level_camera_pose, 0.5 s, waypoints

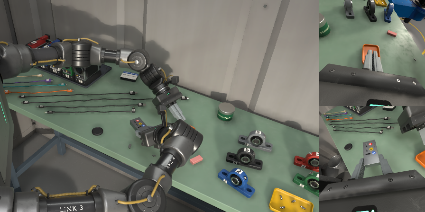R 2 800 851, -45 54 71, 84 1 54, 40. L 142 823 955, 59 54 -60, -71 0 -70, 3. Camera 1728, 4 62 78, 100 -7 0
R501700463455554571584501554040 L535706489559554440429500430003

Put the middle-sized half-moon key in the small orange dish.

R500700463455554571584500554000 L538711485559554440429500430014
